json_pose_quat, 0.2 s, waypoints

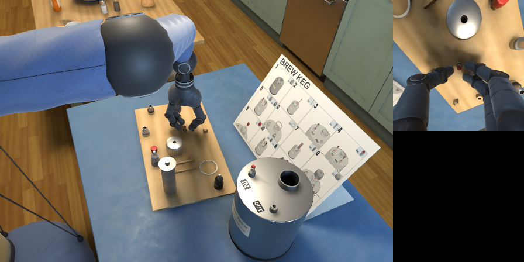R 767 113 40, 0 0 -100, -86 51 0, 20, tips 0 -22 177, 15 21 178, -15 20 178. Base. Camera 651 -658 845, 13 67 -73, 98 -19 0
{"arm": {"position": [0.767, 0.113, 0.040], "rotation": [0.001, -0.495, 0.869, 0.000], "gripper": 0.020, "thumb": [0.000, -0.022, 0.177], "index": [0.015, 0.021, 0.178], "middle": [-0.015, 0.020, 0.178]}, "base": [0.000, 0.000, 0.000]}

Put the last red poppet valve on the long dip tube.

{"arm": {"gripper": 0.011, "thumb": [0.000, -0.016, 0.177], "index": [0.015, 0.017, 0.178], "middle": [-0.015, 0.015, 0.178]}}
